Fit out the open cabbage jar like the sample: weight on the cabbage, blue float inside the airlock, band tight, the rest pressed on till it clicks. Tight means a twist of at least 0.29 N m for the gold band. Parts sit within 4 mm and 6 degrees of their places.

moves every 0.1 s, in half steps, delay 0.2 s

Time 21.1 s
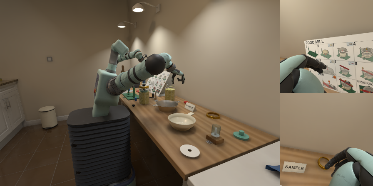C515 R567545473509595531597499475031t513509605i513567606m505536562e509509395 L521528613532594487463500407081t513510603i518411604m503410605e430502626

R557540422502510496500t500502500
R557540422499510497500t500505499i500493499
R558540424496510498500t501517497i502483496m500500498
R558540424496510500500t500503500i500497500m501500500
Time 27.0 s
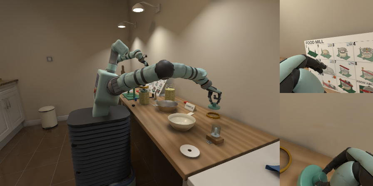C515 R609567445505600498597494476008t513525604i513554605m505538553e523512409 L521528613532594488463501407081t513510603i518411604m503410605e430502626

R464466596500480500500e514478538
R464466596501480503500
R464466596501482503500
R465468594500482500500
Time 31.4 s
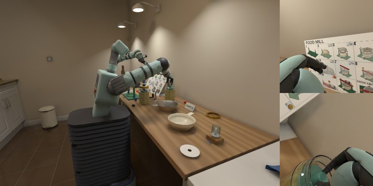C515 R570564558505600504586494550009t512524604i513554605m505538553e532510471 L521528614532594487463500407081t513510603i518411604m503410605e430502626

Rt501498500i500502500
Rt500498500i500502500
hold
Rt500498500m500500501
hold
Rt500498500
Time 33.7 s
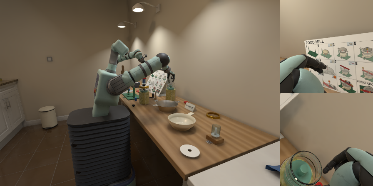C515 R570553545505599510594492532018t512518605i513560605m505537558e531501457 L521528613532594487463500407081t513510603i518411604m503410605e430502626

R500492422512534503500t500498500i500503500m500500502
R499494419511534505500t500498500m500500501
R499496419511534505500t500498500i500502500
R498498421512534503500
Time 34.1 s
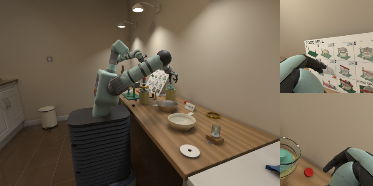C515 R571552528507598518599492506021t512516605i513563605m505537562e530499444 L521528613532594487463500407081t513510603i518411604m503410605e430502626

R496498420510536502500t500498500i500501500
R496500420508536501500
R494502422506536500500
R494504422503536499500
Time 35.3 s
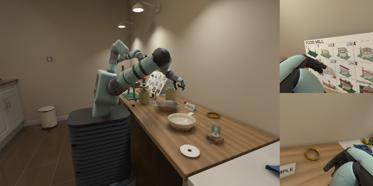C515 R568556477525594521572496431024t512514605i513564605m505537562e519500413 L521528613532594487463500407081t513510603i518411604m503410605e430502626

R487514423502538501500e483506473
R487514423499536502500
R486514425499536502500
R486516425499536502500
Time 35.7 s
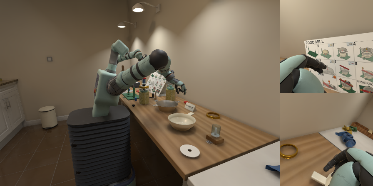C515 R566559460531594515551497414024t512514605i513565605m505537562e514502405 L521528613532594487463500407081t513510603i518411604m503410605e430502626

R487516423499536502500
R485516422499538502500
R483518421499538502500
R480522418498536504500
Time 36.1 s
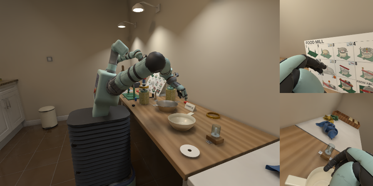C515 R563563443532594507526498403024t512514605i513565605m505537562e510506398 L521528613532594487463500407081t513510603i518411604m503410605e430502626

R478526413498536504500
R475532409499536502500
R475534409499536502500
R477528421499536502500
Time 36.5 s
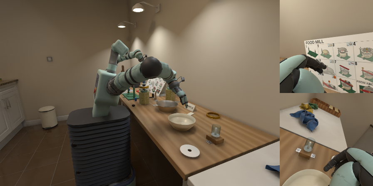C515 R559569424531595498498499400024t512514605i513565605m505537562e503513389 L521528613532594487463500407081t513510603i518411604m503410605e430502626

R480524433500536500500
R480524440500536500500
R480524440500536500500
R479526437500536500500
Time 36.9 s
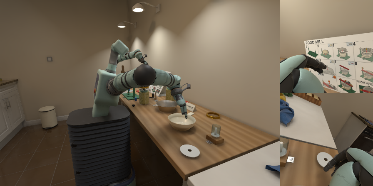C515 R554576407529595490471499404024t512514605i513565605m505537562e497518384 L521528613532594488463501407081t513510603i518411604m503410605e430502626

R478526434500536500500e487504495
R478528432500536500500e488500497
R476530432500534500500e490500498
R476530432500534500500
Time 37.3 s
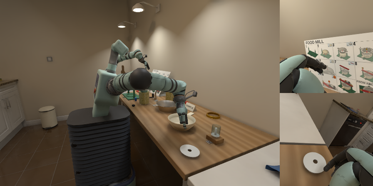C515 R550583393525595484446500416024t512514605i513565605m505537562e492520382 L521527613532594488463501407081t513510603i518411604m503410605e430502626

R479528437500532500500
R481522451500526500500
R486514466500516500500
R492504484500508500500
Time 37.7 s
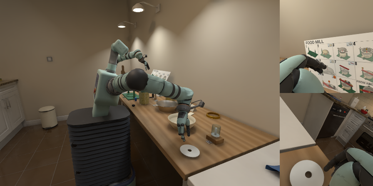C515 R545590378519596478427500432024t512514605i513565605m505537562e490521380 L521528613532594488463501407081t513510603i518411604m503410605e430502626

R495498496
hold
hold
hold
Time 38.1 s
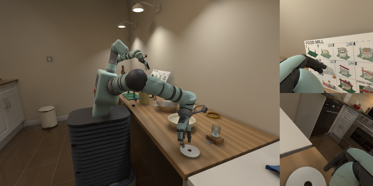C515 R544592375518596477423500436024t512514605i513565605m505537562e490521380 L521528613532594488463501407081t513510603i518411604m503410605e430502626

hold
R498496504
R498496506
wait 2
R495502485
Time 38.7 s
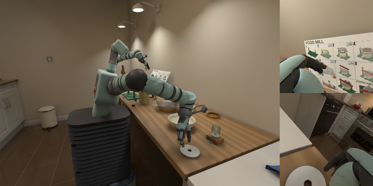C515 R544592376518596477423500436024t512514605i513565605m505537562e490521380 L521528613532594488463501407081t513510603i518411604m503410605e430502626

R493512471499500497500
R492520473
R495526481
R497528492
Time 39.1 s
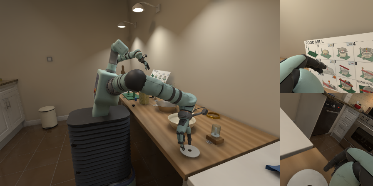C515 R543595371519595477423500436024t512514605i513565605m505537562e489521380 L521528613532594488463501407081t513510603i518411604m503410605e430502626

R498524499
R497512501
hold
R496500498t500505500i500495500
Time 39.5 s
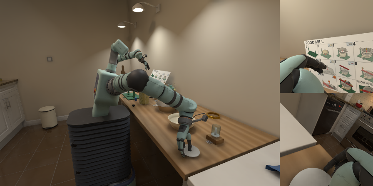C515 R543600370519595477423500436024t513514604i513564605m505537562e491521381 L521528613532594488463501407081t513510603i518411604m503410605e430502626

hold
hold
Rt499505500i500495500
Rt499505500i500495500
Ri500495500
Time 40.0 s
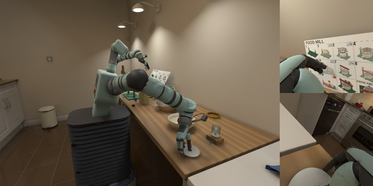C515 R543600370519595477423500436019t514517605i513561605m505537562e491521381 L521528613532594488463500407081t513510603i518411604m503410605e430502626

Rt499503500i500494500
Rt499504499i500495499
Rt500508498i501492498m500500498
Rt500512497i501488497m500500497
Ri501489497
Rm500500497
Rt500512498m500500497
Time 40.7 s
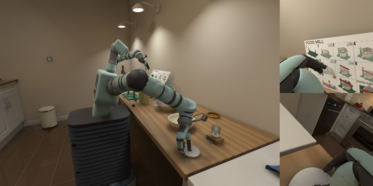C515 R543600370519595477423500436017t513519604i513559605m505537560e491521381 L521528613532594488463500407081t513510603i518411604m503410605e430502626

hold
hold
R499478502m500500497
R499456508500498500500
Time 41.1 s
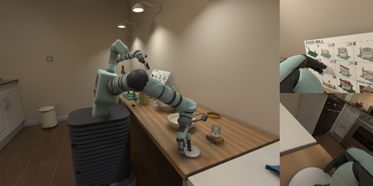C515 R543600370520595477423500436016t513519605i512558605m506537557e491521381 L521528613532594488463501407081t513510603i518411604m503410605e430502626

R502448527500488500500t500508498i501493499
R505448550500478500500t501509498i502491499m500501498
R508448570500472500500t501511498i502490498
R509448582500468500500i502488497
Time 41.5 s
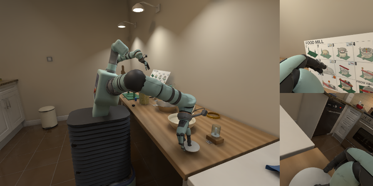C515 R544592374521595478427501431016t513519605i512559605m506537554e487521380 L521527613532594488463501407081t513510603i518411604m503410605e430502626

R512450585500466500500
R512452585500466500500t501511497i501489497
R512454585500466500500t501512497
R513454583500464500500
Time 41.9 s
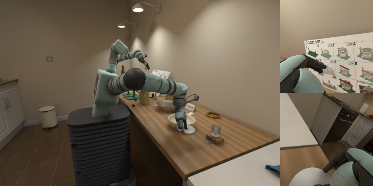C515 R547581392526595484446500416017t513519605i513558605m506538553e490519381 L521528613532594488463501407081t513510603i518411604m503410605e430502626

R513456583500464500500
R510458584502466501500
R510462584502466501500
R513464583500466500500
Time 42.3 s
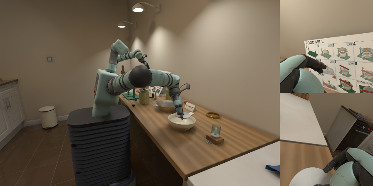C515 R550572411529595491471500404017t513519604i513559605m506538553e497517385 L521528613532594488463501407081t513510603i518411604m503410605e430502626

R513466583500466500500
R513468583502466501500
R511472583502464501500e541476541
R511474583500464500500e537464546
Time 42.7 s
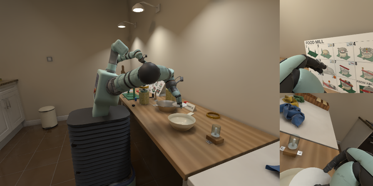C515 R553565430530595499496500400017t513519604i513559605m506538553e507514392 L521528613532594488463501407081t513510603i518411604m503410605e430502626

R513474583501466498500e536466550
R513474583503466499500
R513478583502466501500
R513480583500466500500
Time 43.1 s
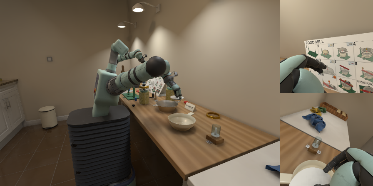C515 R556560449529595507523500403017t513519604i513559605m506538553e515507402 L521528613532594488463501407081t513510603i518411604m503410605e430502626

R511480583501464498500
R512482581503464499500
R514486582502464501500
R515486584502466501500
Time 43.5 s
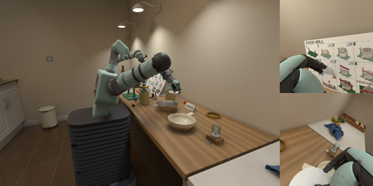C515 R559556468526595514548500412017t513519604i513559605m506538553e521504412 L521528613532594488463501407081t513510603i518411604m503410605e430502626

R514488586503466499500
R516488587503464499500
R516490591501464498500
R516490596501466498500
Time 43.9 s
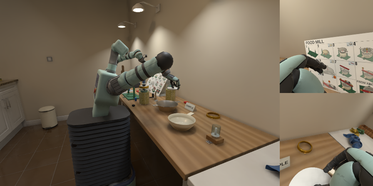C515 R562553488521595521569500428017t513519604i513559605m506538553e527503424 L521528613532594488463501407081t513510603i518411604m503410605e430502626

R516492591502468501500
R514492586503468499500
R513494577503466499500
R514496571503466499500
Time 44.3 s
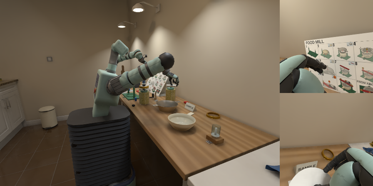C515 R566552509515596525585501448017t513519604i513559605m506538553e532504437 L521528613532594488463501407081t513510603i518411604m503410605e430502626

R515496567503466499500
R515494569503464499500
R513496573503464499500
R514496575503466499500
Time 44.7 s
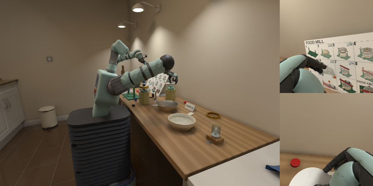C515 R569551526508596529596501472017t513519604i513559605m506538553e534508446 L521528613532594488463501407081t513510603i518411604m503410605e430502626

R515496573502466501500
R515496569503468499500
R513496553501476498500
R510496534501484498500
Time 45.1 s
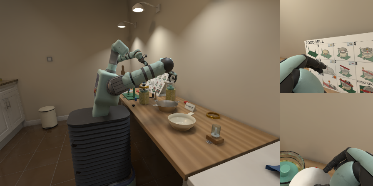C515 R571551543499595530600501498017t513519604i513559605m506538553e536512457 L521528614532594488463500407081t513510603i518411604m503410605e430502626

R505498515
R502498501t502510498i501491498
Rt502506499i501494499
Rt502505499i501496499m500500501
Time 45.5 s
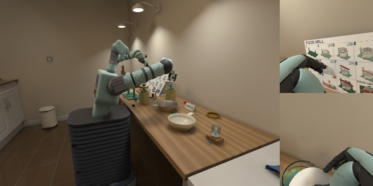C515 R573551550497595530600501508017t513519604i512559605m506538553e536513461 L521528614532594487463500407081t513510603i518411604m503410605e430502626

Rt501505499m500499502
Rt500505499
Rm500500502
R499498493
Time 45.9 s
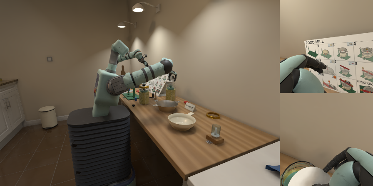C515 R573551550497595530600500508017t515519604i513560605m506537555e536513461 L521528614532594487463500407081t513510603i518411604m503410605e430502626

hold
R500496496
hold
hold
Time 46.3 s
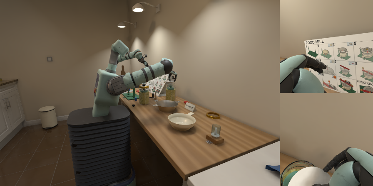C515 R573551549497595530600500508017t514519604i513560605m505537556e536513460 L521528613532594487463500407081t513510603i518411604m503410605e430502626

R509498515
R519500532
R523504538498498499500t499506499i500494499
R521506533t499507499i500493499
R512510518500500500500t500508499i501492499m500500499
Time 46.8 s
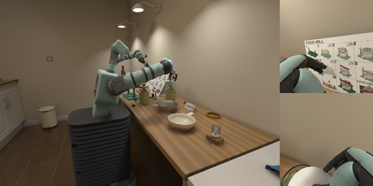C515 R576552554497595530600501508017t514519604i513560605m505537556e535515468 L521528613532594488463501407081t513510603i518411604m503410605e430502626

R504514506t500509498i501490498m500500498
R501516498t500506499i501494499
R500516496t500505499m500499500
R497518497i501495499m500500501
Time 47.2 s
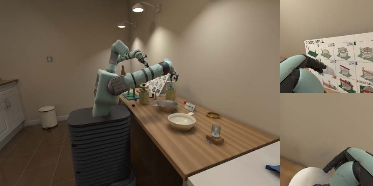C515 R579555558497596529600501508017t513519605i512559605m506538555e535517471 L521528614532594487463500407081t513510603i518411604m503410605e430502626

R496516498t500504499i500496499m500500501
R497508497t500502500i500499500
Rt500499500i500501500m500500499
R499496497i500501500
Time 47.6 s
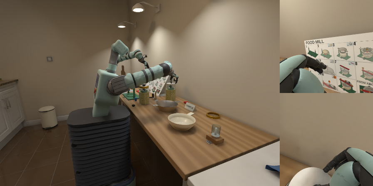C515 R579559558497596529600501508017t513519604i512559605m506537555e535519471 L521528614532594487463500407081t513510603i518411604m503410605e430502626

Rt500498500i500502500
Rt500498500i500502500
Rt500496500i500504500
Rm500500502
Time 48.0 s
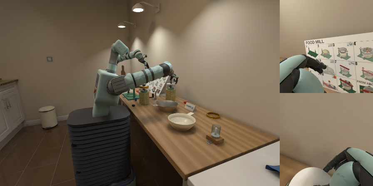C515 R579559558497596529600501508020t513517605i512562605m506537554e535519471 L521528613532594487463500407081t513510603i518411604m503410605e430502626

Rm500500505
Rm500499506
Rm500500505
Rm500500503
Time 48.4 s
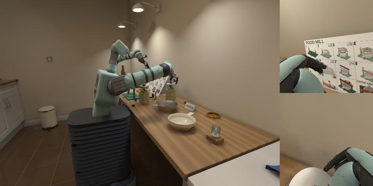C515 R579559558497596529600501508025t513514605i512565605m506537558e535519471 L521528613532594487463500407081t513510603i518411604m503410605e430502626

Rm500500502
hold
Rm500500501
R498494495t500498500i501503500
R499476491t500492500i501508500
R504460484500502500500t499487500i500513500
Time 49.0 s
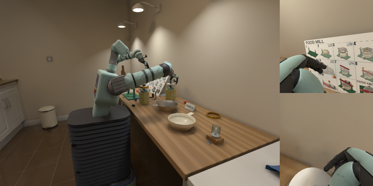C515 R579559558497596529600501508025t513513605i512565605m506537562e535519471 L521528614532594487463500407081t513510603i518411604m503410605e430502626

R516464457500508500500t500482500i500517500e504492476
R528476427502512501500t500482498i500517498
R537484411503516499500
R541490407503516499500
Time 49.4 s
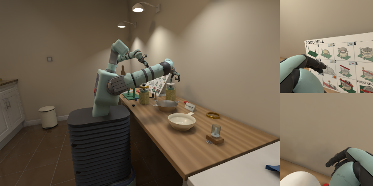C515 R583552550498595530600501503052t513496605i513584605m506537562e536516464 L520528614532594487463500407081t513510603i518411604m503410605e430502626

R541496407502516501500
R539504408502516501500t500499500
R538512410503516499500
R538518410504516500500
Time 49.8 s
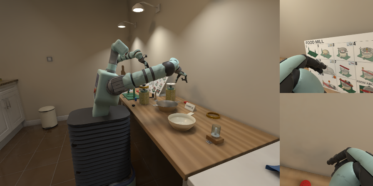C515 R592552530502595532600501491059t513490603i513586605m506537562e537516448 L521528613532594487463500407081t513510603i518411604m503410605e430502626

R538524410503516499500
R537528411500514500500
R536532413497514501500
R535536417493514501500
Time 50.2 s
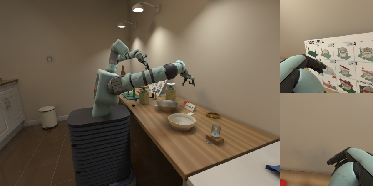C515 R601558510507594533598500479059t513490603i513586605m506537562e537519435 L521528613532594487463500407081t513510603i518411604m503410605e430502626

R534540419492514503500
R535544421492514503500
R534548423490514502500
R533550427486512503500
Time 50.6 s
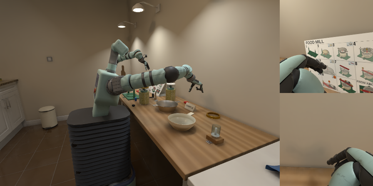C515 R609567492508596528595501469059t513490603i513586605m506537562e536523428 L521528613532594487463500407081t513510603i518411604m503410605e430502626

R532554429480512507500
R531556431476514510500
R530554434476514510500
R527550440479512509500
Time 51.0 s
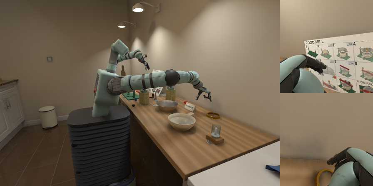C515 R617580476505599514591501460059t513490603i513586605m506537562e537527429 L521528613532594488463501407081t513510603i518411604m503410605e430502626

R521538455484510506500
R512524470490506502500
R504510484494502500500
hold
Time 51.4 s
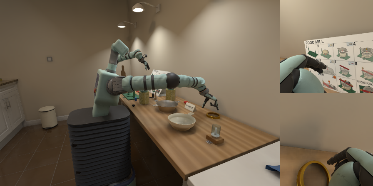C515 R622589465500600502588501453059t513490603i513586605m506537562e539532434 L521528613532594488463501407081t513510603i518411604m503410605e430502626

R496496498500500500500
hold
hold
R498498499t500498499i500505498m500500502
Rt500493497i502511495m499505515
